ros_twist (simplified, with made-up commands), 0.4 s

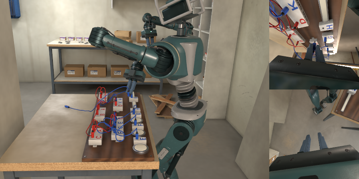R 343 -347 1158, -25 12 -96, 44 90 0, 26. L 225 204 996, 1 59 -81, -100 1 0, 11. Base. Camera -364 1332 1432, 42 -85 -31, -89 -45 3

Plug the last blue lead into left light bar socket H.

right_twist: {linear: {x: 0.000, y: 0.000, z: 0.000}, angular: {x: 0.00, y: 0.00, z: 0.00}}
right_gripper: {position: 0.026}
left_twist: {linear: {x: -0.054, y: -0.023, z: -0.114}, angular: {x: 0.24, y: -0.01, z: 0.02}}
left_gripper: {position: 0.007}
cmd_vel: {linear: {x: 0.000, y: 0.000}, angular: {z: 0.000}}
